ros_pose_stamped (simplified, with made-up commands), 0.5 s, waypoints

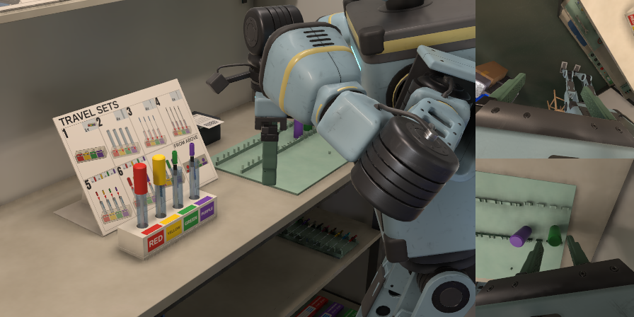R 157 -801 93, 0 1 -100, -24 -97 -1, 47. L 280 324 381, 0 0 -100, 0 -100 0, 110. Base. Camera 280 1299 807, 5 -92 -40, -100 -5 1
right_pose: {position: {x: 0.1571, y: -0.8010, z: 0.0934}, orientation: {x: -0.993, y: 0.121, z: 0.001, w: 0.004}}
right_gripper: {position: 0.0467}
left_pose: {position: {x: 0.2797, y: 0.3242, z: 0.3811}, orientation: {x: -1.000, y: 0.000, z: 0.000, w: 0.001}}
left_gripper: {position: 0.1100}
base: {forward: 0.0000, left: 0.0000, turn_left: 0.000}

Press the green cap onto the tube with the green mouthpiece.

right_pose: {position: {x: 0.1570, y: -0.8001, z: 0.0421}, orientation: {x: -0.993, y: 0.121, z: 0.001, w: 0.004}}
right_gripper: {position: 0.0464}
left_pose: {position: {x: 0.2799, y: 0.3240, z: 0.3811}, orientation: {x: -1.000, y: 0.000, z: 0.000, w: 0.001}}
